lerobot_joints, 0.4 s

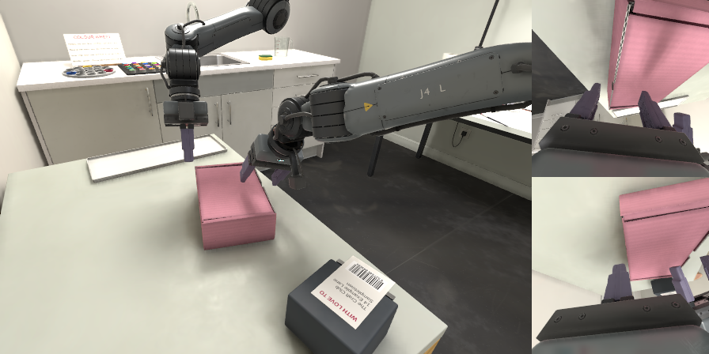R joints 10 20 -30 81 -59 -35 -1, 396 -71 131, 7 50 -87, -100 4 -5, 0. L joints -7 26 -52 96 -19 -36 -22, 245 -2 96, 20 -50 -84, 97 -4 25, 68. Torso joints 734. Base. Camera 421 552 441, -28 -81 -51, -95 30 4
{"right_j1.pos": 10.0, "right_j2.pos": 20.3, "right_j3.pos": -30.5, "right_j4.pos": 80.5, "right_j5.pos": -59.4, "right_j6.pos": -35.3, "right_j7.pos": -1.1, "right_grip.pos": 0, "left_j1.pos": -7.2, "left_j2.pos": 26.0, "left_j3.pos": -51.8, "left_j4.pos": 96.0, "left_j5.pos": -19.2, "left_j6.pos": -36.3, "left_j7.pos": -21.5, "left_grip.pos": 72, "t1.pos": 733.6, "forward.pos": 0.0, "left.pos": 0.0, "turn_left.pos": 0.0}

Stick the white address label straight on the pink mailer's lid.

{"right_j1.pos": 10.1, "right_j2.pos": 20.2, "right_j3.pos": -30.5, "right_j4.pos": 80.4, "right_j5.pos": -59.4, "right_j6.pos": -35.4, "right_j7.pos": -1.0, "right_grip.pos": 1, "left_j1.pos": -7.7, "left_j2.pos": 27.3, "left_j3.pos": -50.6, "left_j4.pos": 100.7, "left_j5.pos": -21.8, "left_j6.pos": -39.0, "left_j7.pos": -18.8, "left_grip.pos": 72, "t1.pos": 733.7, "forward.pos": -0.1, "left.pos": 0.0, "turn_left.pos": 0.0}
